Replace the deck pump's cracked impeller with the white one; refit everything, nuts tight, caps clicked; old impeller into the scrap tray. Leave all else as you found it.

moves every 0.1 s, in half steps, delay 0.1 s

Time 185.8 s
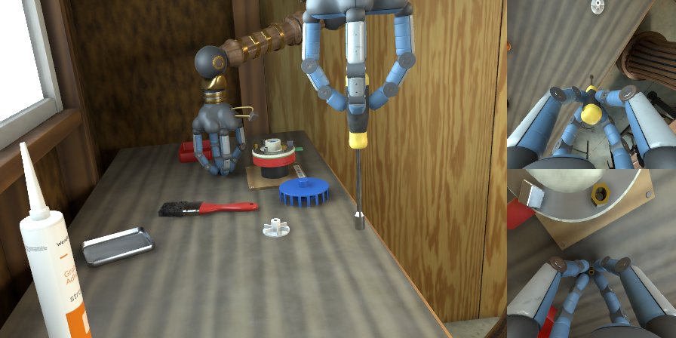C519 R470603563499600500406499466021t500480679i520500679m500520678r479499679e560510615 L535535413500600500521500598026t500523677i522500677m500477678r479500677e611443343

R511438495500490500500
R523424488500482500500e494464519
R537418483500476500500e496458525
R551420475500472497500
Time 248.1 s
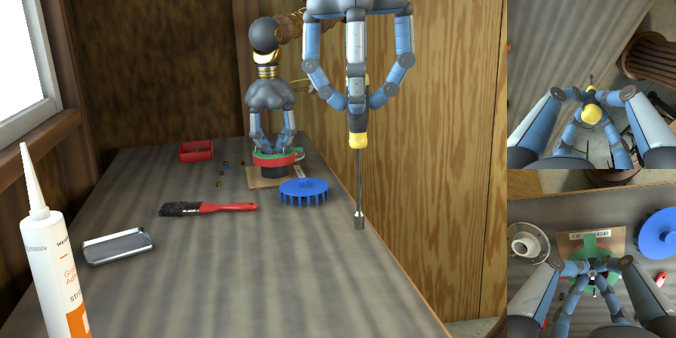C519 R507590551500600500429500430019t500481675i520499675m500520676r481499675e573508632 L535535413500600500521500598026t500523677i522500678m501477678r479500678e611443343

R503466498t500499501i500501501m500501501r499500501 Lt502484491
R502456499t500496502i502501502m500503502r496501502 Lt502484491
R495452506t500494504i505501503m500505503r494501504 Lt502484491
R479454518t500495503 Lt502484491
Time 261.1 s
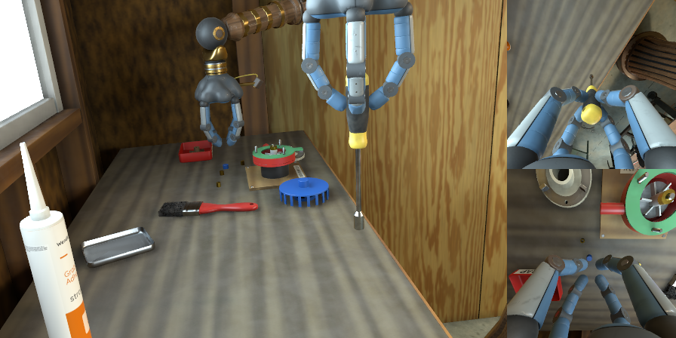C519 R472591576501600499435500424028t500476679i524500679m500524678r476500679e563501625 L534535413500600500521500598026t500523677i522500678m500477678r479500678e611443343

Lt502484491
Lt502485492
Lt502485492
Lt502485492
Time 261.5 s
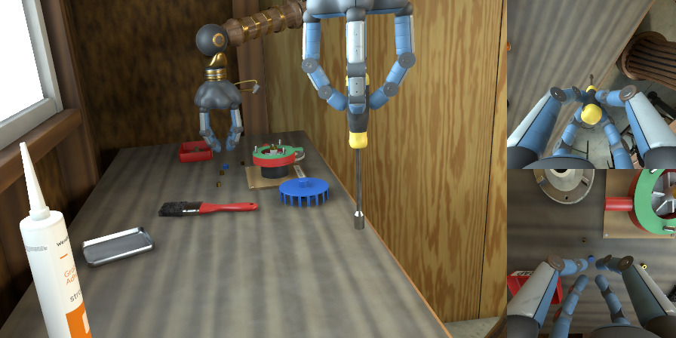C519 R472592576500600499435499424028t500476679i524500679m500524678r476500679e563502625 L535534413500600500521500598026t500523677i522500678m500477678r479500678e611443343

Lt502484491
Lt502484491
Lt502484491
R503498500 Lt502485491
Lt502485491m501524486
R503504500 Lt502484491
R502518499 Lt502485492
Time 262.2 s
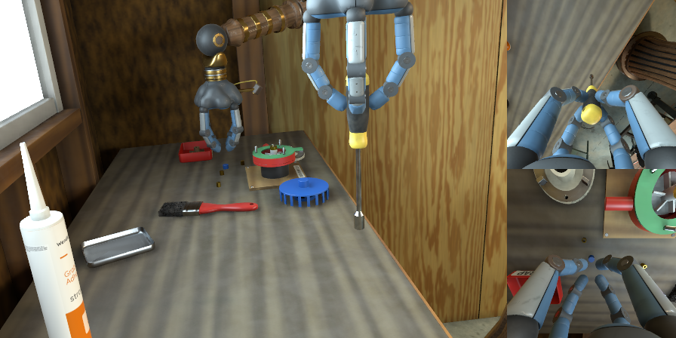C519 R472593576500600499435499424028t500476679i524500679m500524678r476500679e563502625 L535535413500600500521500598026t500523677i522500678m500477678r479500678e611443343

R502534499 Lt502485492
R503544498 Lt502485492
R504546499 Lt502484491
R503540500e495518479 Lt502484491
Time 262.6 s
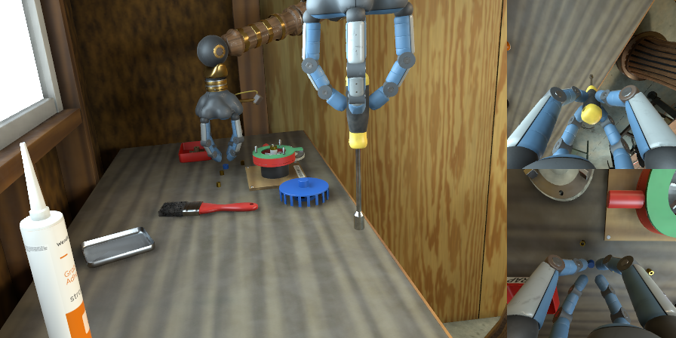C519 R472601576500600499435499424028t500476679i524500679m500524678r476500679e563505623 L535535413500600500521500598026t500523677i522500678m500477678r479500678e611443343

R503532500e491510481 Lt502484491
R504516499 Lt502484491r516501491
Lt502484491
Lt502484491
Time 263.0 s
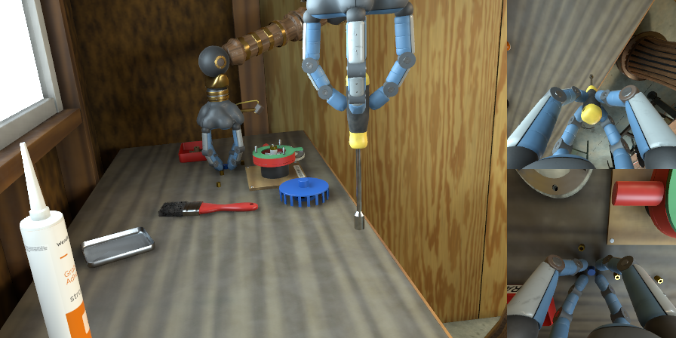C519 R472606576500600499435499424027t500477678i524500679m500524678r477500679e563508621 L535535413500600500521500598026t500523677i522500678m500477678r479500677e611443343

Rt500503500i496500500m500497500r504500500 Lt502484491
Rt500504500i495500500m500496500r505500500 Lt502484491
Rt500504500m500496500 Lt502484491
Rt500504500i495500500m500496500r505500500 Lt502484491
Rt500504500i495500500m500496500r505500500 Lt502484491
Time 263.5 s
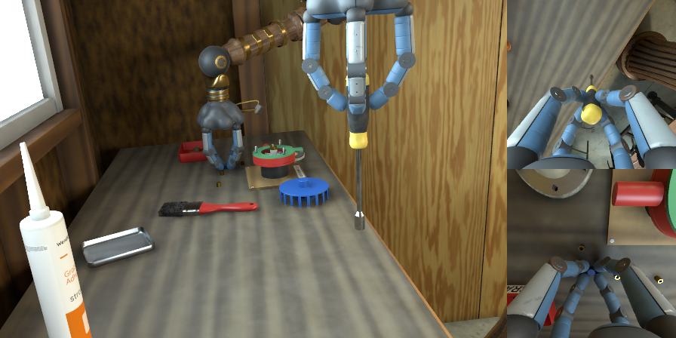C519 R472606576500600500435500424019t500481679i519500679m500519679r482500679e563508621 L535535413500600500521500598026t500523677i522500678m500477678r479500677e611443343

Rt500504500i495500500m500495500r505500500 Lt502484491
Rt500505500i498500500m500495500r501500500 Lt502484491
Rt500499500i500500499m500495500 Lt502484491
Rt500503498i494500497m500496497r506500497 Lt502484491
Rt500506496i489500494m500491494r511500494 Lt502484491
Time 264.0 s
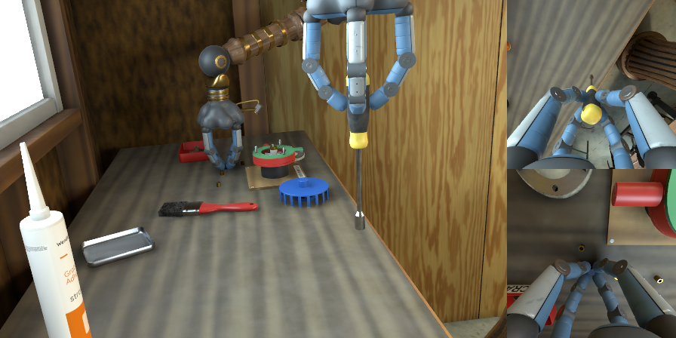C519 R472606576500600499435499424013t500483679i517500679m500516680r483500679e563508621 L535535412500600500521500598026t500523677i522500678m500477678r479500677e611443343

R503502500t500510494i485500492m500488492r515500492 Lt502484491
Rt500509495 Lt502484491
Lt502484491
Lt502484491
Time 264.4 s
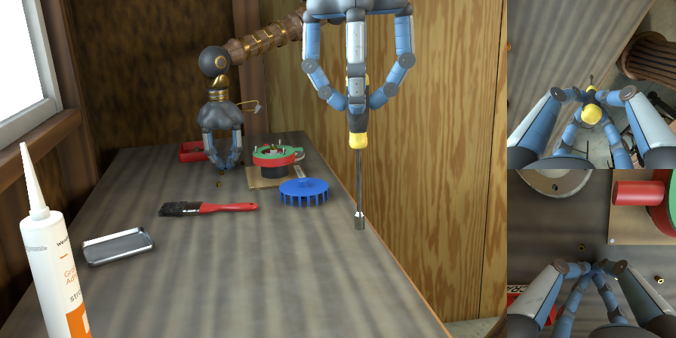C519 R472606576500600500435499424011t500485678i515500678m500515678r485500678e563508621 L535535413500600500521500598026t500523677i522500678m500477678r479500677e611443343

Lt502484491
Lt502484491
Lt502484491
R503498500 Lt502484491
R503486500 Lt502484491r515501492
R503470498 Lt502484491
R506452495 Lt502484491
R514440492 Lt502484491
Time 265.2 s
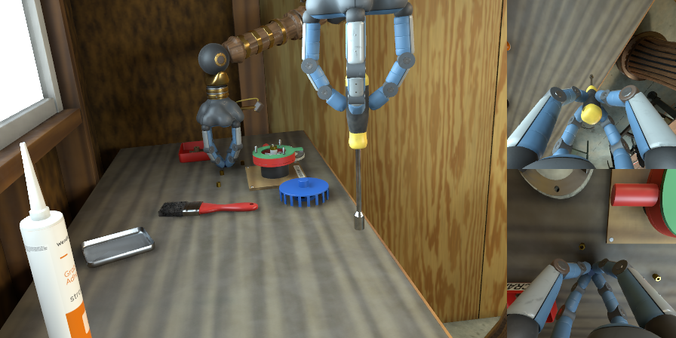C519 R472602576500600499435499424011t500485678i515500678m500515678r485500679e563506623 L534535413500600500521500598026t500523677i522500678m500477678r479500677e611443343

R527428483e501470519 Lt502484491
R540424473e504468522 Lt502484491
R551430465e505476521 Lt502484491
R561438458 Lt502484491
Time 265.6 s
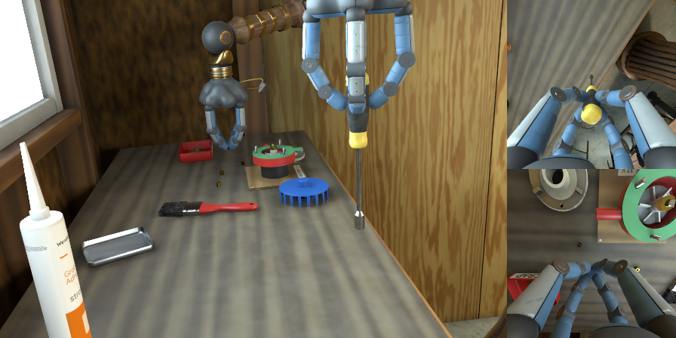C519 R478587571499600500435499424011t500485678i515500678m500515678r485500679e566500630 L535535413500600500521500598026t500523677i522500678m500477678r479500677e611443343

R569448452i487499493r513499493 Lt502484491
R573458447 Lt502484491
R576470444e504498505 Lt502484491
R576484444 Lt502484491
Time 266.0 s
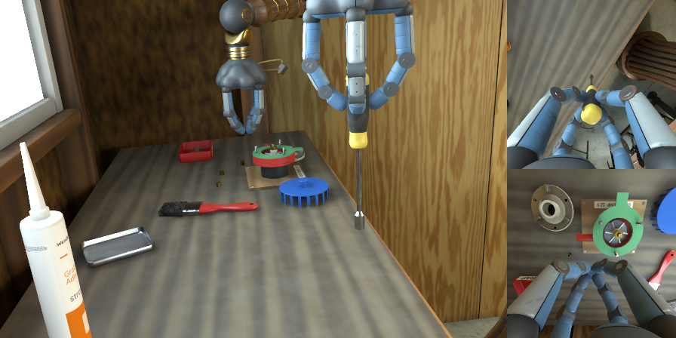C519 R493577561499600500435499424011t500484678i515500679m500515678r485500679e569498634 L535535413500600500521500598026t500523677i522500678m500477678r479500677e611443343

R571506451 Lt502484491
R556526461 Lt502484491
R532532479 Lt502484491
R512528493 Lt502484491
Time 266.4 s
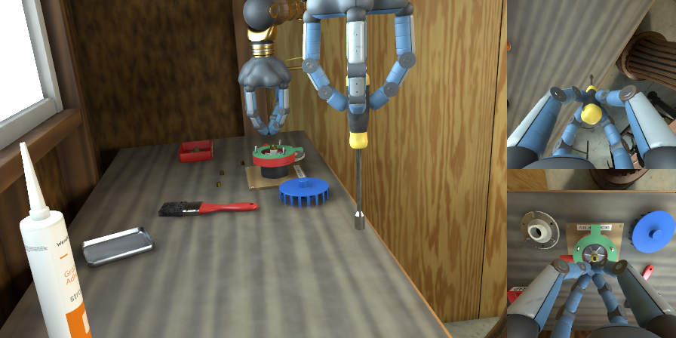C519 R505578552499600500435499424011t500484678i515500679m500515678r485500679e571502634 L535535412500600500521500598026t500523677i522500678m500477678r479500677e611443343

R502514499 Lt502484491
R502502499 Lt502484491
Lt502484491
Lt502484491
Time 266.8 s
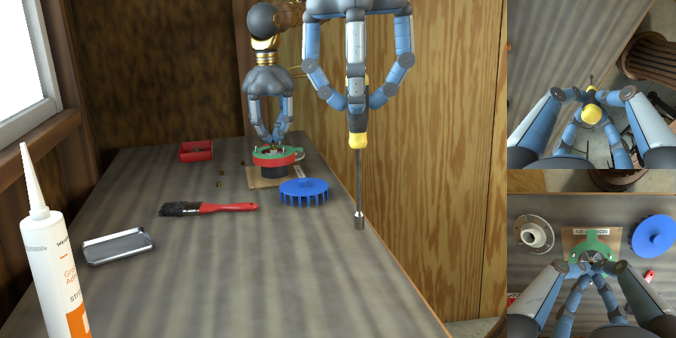C519 R506582551500600499435499424011t500484678i515500679m500515678r485500679e572504633 L535535413500600500521500598026t500523677i522500678m500477678r479500677e611443343

R503500500 Lt502484491
R503504500 Lt501484491
R503508500 Lt501484491
R502508499 Lt501484491
R500504500 Lt501484491
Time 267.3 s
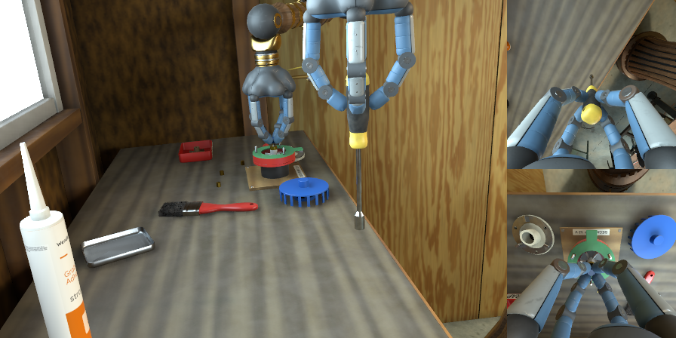C519 R506583551500600499435499424011t500484678i515500679m500515678r485500679e572505633 L535535413500600500521500598026t500523677i522500678m500477678r479500677e611443343

R502502499 Lt501484491
R504500499 Lt501484491
Lt501484491
R506500501 Lt501484491
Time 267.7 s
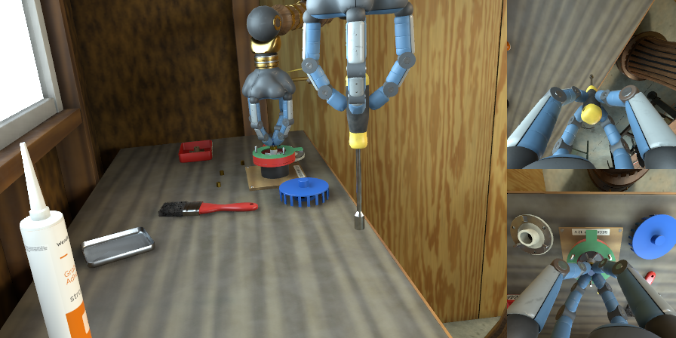C519 R506584550500600499435499424011t500484678i515500678m500515678r485500679e572505632 L535535413500600500521500598026t500523677i522500678m500477678r479500677e611443343

R504500502 Lt501484491
R501500502i487498493m500489494 Lt501484491
R501502502 Lt501484491m502523486
R502504499 Lt501484491
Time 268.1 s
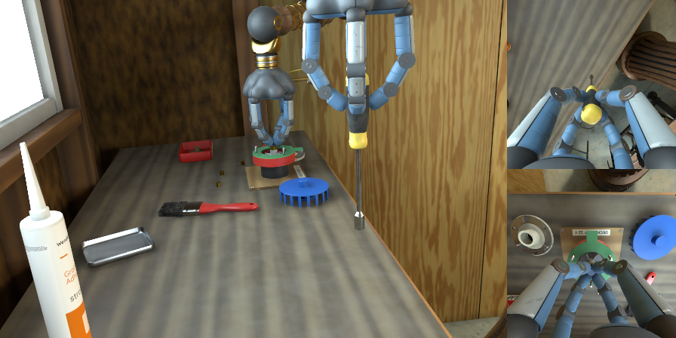C519 R506584551500600499435499424011t500484678i515500678m500515678r485500679e572505633 L535535413500600500521500598026t500523677i522500678m500477678r479500677e611443343

R502504499 Lt501484491
Lt501484491
R503500500 Lt501484491
Lt501484491
Lt501484491
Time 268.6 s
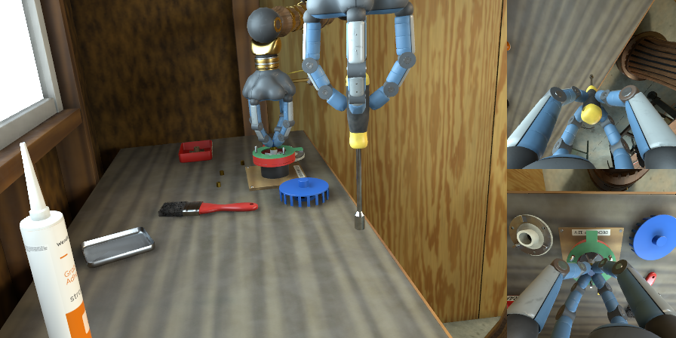C519 R506585551500600499435499424011t500484678i515500678m500515678r485500679e572506632 L535535413500600500521500598026t500523677i522500678m501477678r479500677e611443343

R503502500t500517490i476499485m500479486r525499484 Lt501484491
R503506500t500526483i464499473m500466475r537499472 Lt501484491
R503510500t500528481i461499470m500464472r540499469 Lt502484491
R503512500i461499470m500464472 Lt502484491
R503516500t500527480e495500494 Lt502484491
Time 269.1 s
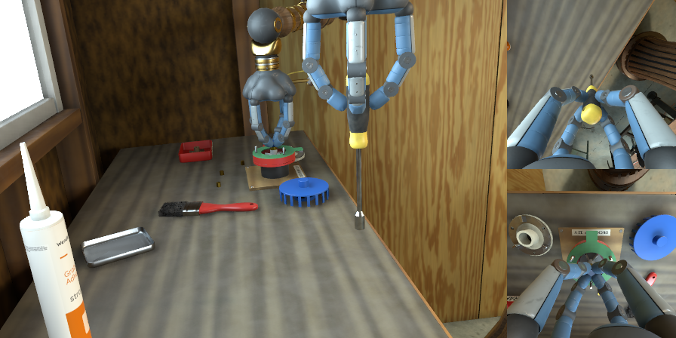C519 R506585551500600499435499424009t500486678i514500678m500514677r486500678e572506632 L535534412500600500521500598026t500523677i522500678m501477678r479500677e611443344

R503520500 Lt502484491
Rt500526481i461500469m500463471r539500469 Lt502484491
R503520500 Lt502484491
Lt502484491m501523486
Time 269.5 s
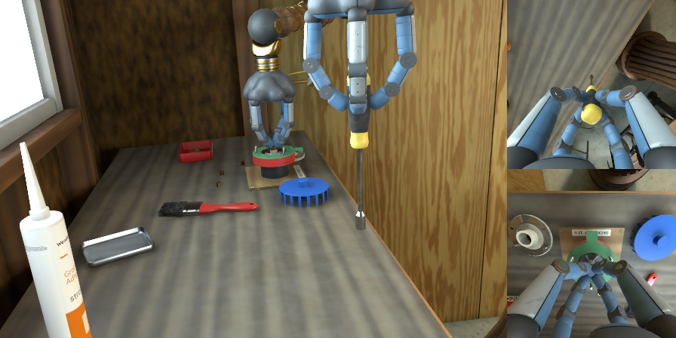C519 R506586551499600500435499424008t500486677i514500678m500514677r486500678e572505632 L535535412500600500521500598026t500523677i522500678m501477678r479500677e611443344

Lt502484491
Lt502484491
R502512499t500523485i465500474m500466475r535500474 Lt502484491
R502504499t500520487i469500478m500470479r531500478 Lt502484491
R503502500t500510494i484500491m500485491r516500491 Lt502484491
Rt500500499i499500500m500499500r501500500 Lt502484491
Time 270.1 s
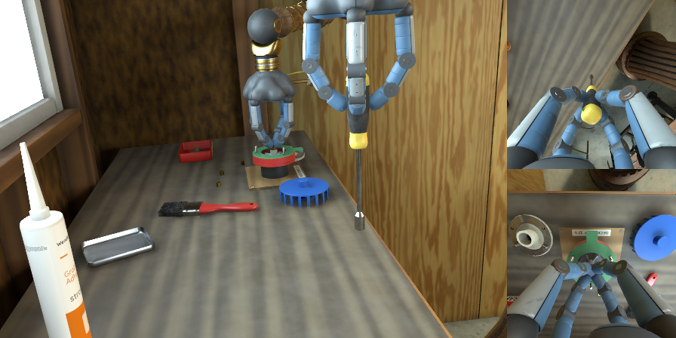C519 R506586551500600500435500424009t500486678i514500678m500514677r486500678e572505632 L535535413500600500521500598026t500523677i522500678m501477678r479500677e611443344

Rt500499500i501500500m500501500r499500500 Lt502484491
Rt500499499i501500499m500501499r499500499 Lt502484491
Rt500499499i501500499m500502499r499500499 Lt502484491
Rt500498499i503500499m500503499r498500499 Lt502484491
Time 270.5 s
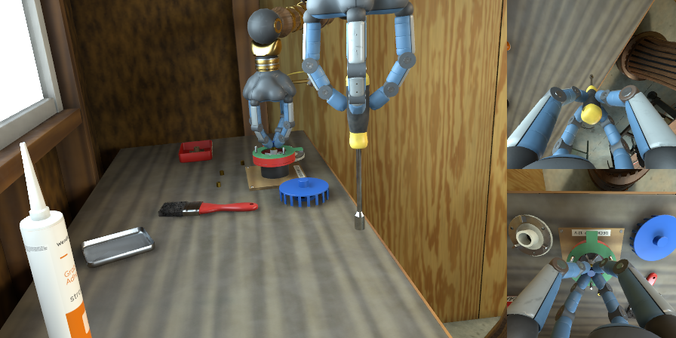C519 R506586551500600500435499424014t500483677i516500678m500517677r483500678e572505632 L535535412500600500521500598026t500523677i522500678m501477678r479500677e611443343

Rt500495501i506500500m500505501r494500500 Lt502484491
Rt500494502i506500501m500505502r493500501 Lt502484491
Rt500497501r495500501 Lt502484491
Rt500499501r498500501 Lt502484491
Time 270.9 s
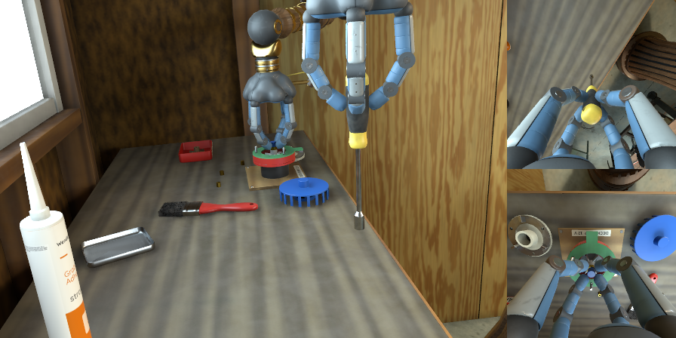C519 R506586551500600499435499424024t500478678i522500678m500522679r477500679e572505632 L535535413500600500521500598026t500523677i522500678m501477678r479500677e611443343

R502498499t500506500i495500500m500496500r506500500 Lt502484491
Rt500510500i490500500m500495500r510500500 Lt502484491
Rt500505500i496500500m500495500r505500500 Lt502484491
Rt500499500i495500500m500495500r506500500 Lt502484491
Rt500502499i499500499m500499499r502500499 Lt502484491
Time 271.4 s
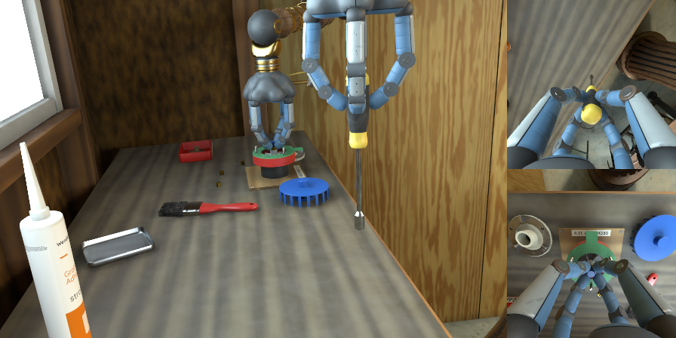C519 R506586551500600499435499424014t500483679i517500679m500517679r483500679e572505632 L535535413500600500521500598026t500523677i522500678m501477678r479500677e611443343

Rt500509496i488500494m500490494r512500494 Lt502484491
Rt500515493i481500489m500483489r519500488 Lt502484491
Rt500514492i481500489m500483490r519500488 Lt502484491
Lt502484491
Ri482499489r519499488 Lt502484491
Rt500514492m500483490 Lt502484491
Ri481499488r520499488 Lt502484491
Rt500515491i480499487m500481489r521499487 Lt502484491
R502496499t500517490i477499485m500479487r524499485 Lt502484491
R502494499t500518489i476499484m500477486r525499484 Lt502484491
Rm500478486 Lt502484491
R502494499 Lt502484491
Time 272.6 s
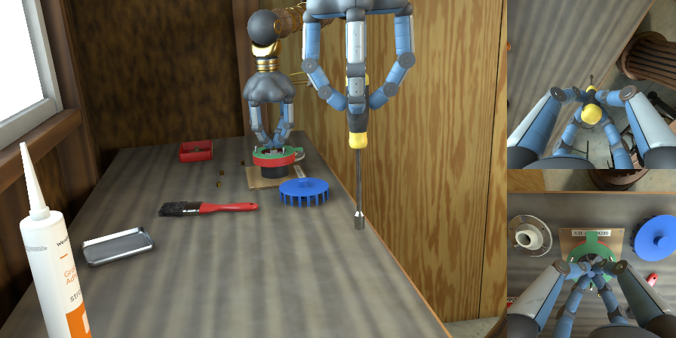C519 R506586551500600499435499424010t500485679i514501678m500515677r485501678e572505632 L535535413500600500521500598026t500523677i522500678m501477678r479500677e611443343

Lt502484491
Lt502484491
R503498500 Lt502484491
Lt502484491
Lt502484491
Lt502484491
Lt502484491
Rt500511494i486500492m500488493r514499492 Lt502484491
Rt500501499i499500499m500499499r501500499 Lt502484491
Rt500499500i501500500m500501500r499500500 Lt502484491
Rt500499500i501500500m500501500r499500500 Lt502484491
Rt500498499i501500499m500501499r499500499 Lt502484491
Rt500498499i502500499m500502499r498500499 Lt502484491
Rt500494500i506500500m500506500r494500500 Lt502484491
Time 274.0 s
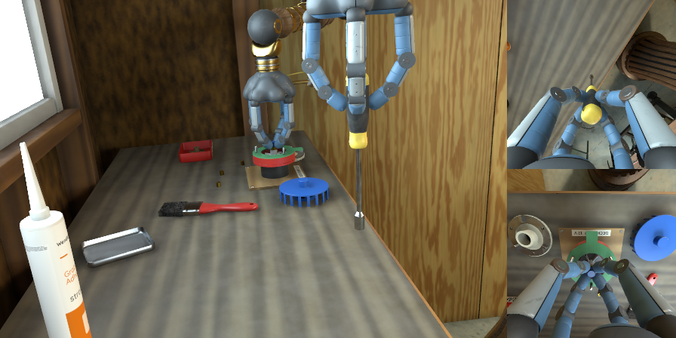C519 R506586551500600499435499424015t500482679i517501678m500517678r483501679e572505632 L535535413500600500521500598026t500523677i522500678m501477678r479500677e611443343

Rt500495500m500506501r495499500 Lt502484491
Ri504499501m500503502r496499501 Lt502484491
Rt500499500m500501501 Lt502484491
Lt502484491
Lt502484491
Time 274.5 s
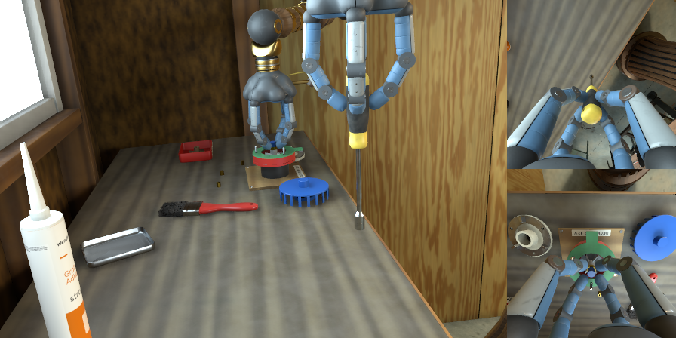C519 R506586551500600499435499424026t500477679i522500679m500522679r477500679e572505632 L535535413500600500521500598026t500523677i522500678m501477678r479500677e611443343

Lt502484491
Lt502484491
Lt502484491
R502488499 Lt502484491
R502466499 Lt502484491
R504450509t500495500i506500500m500506500r495500500 Lt502484491
R510450527t500491500i510500500m500510500r491500500 Lt502484491
